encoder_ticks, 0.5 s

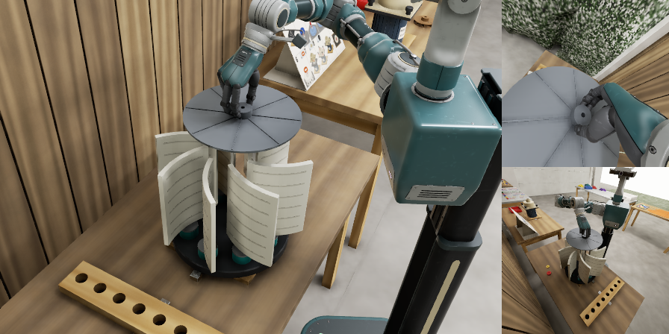R joints 102 71 -81 126 102 -68 6, 424 -146 1127, 0 0 -100, 63 78 0, 33, tips 15 20 124, 24 68 125, 6 67 125, -10 42 56, -22 42 51. Torso joints 709. Base. Camera 416 863 1801, -2 -76 -64, -100 -1 4
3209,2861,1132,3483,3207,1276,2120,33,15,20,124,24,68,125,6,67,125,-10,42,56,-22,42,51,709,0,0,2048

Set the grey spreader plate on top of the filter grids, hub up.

3182,2828,1111,3471,3131,1305,2184,18,19,56,112,21,49,119,5,49,118,-10,42,56,-21,41,51,709,0,0,2048
